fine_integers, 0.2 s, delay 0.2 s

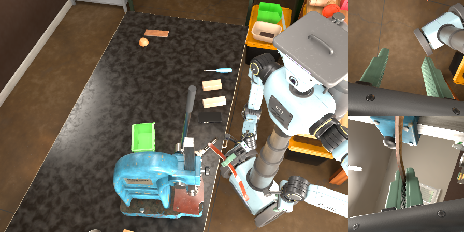R 439 67 351, 88 29 39, 46 -23 -86, 3. L 335 303 288, 7 -8 -99, -71 -70 1, 51. Camera 797 441 1537, -20 -50 -84, -87 48 -8
43874,6664,35058,-11750,5506,-14177,319,33467,30296,28822,28507,-11860,1479,5078

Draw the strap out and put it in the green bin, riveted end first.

42363,3324,38905,-11915,5739,-17195,0,33505,30308,28737,28510,-11861,1475,5078
